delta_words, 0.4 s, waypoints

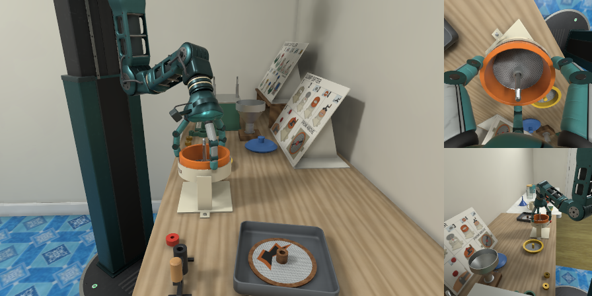R -47 281 686, 0 100 0, -37 0 93, 123, tips 0 -71 154, 60 35 153, -60 35 153. Base. Camera 412, 0 36 93, 100 0 0

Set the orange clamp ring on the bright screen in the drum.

R away 1 open 7t500496500i503502500m496502500 B500500500
